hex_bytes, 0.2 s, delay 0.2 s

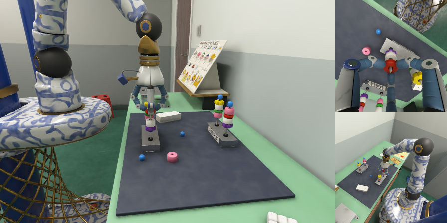R -53 210 564, 0 100 0, -13 0 99, 27, tips 0 -22 132, 18 10 132, -18 11 132. Base. Camera 353, 1 35 94, 100 -2 0

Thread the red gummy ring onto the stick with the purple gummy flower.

7FC7FA855800800800EA3800800800800800800800800800800800800
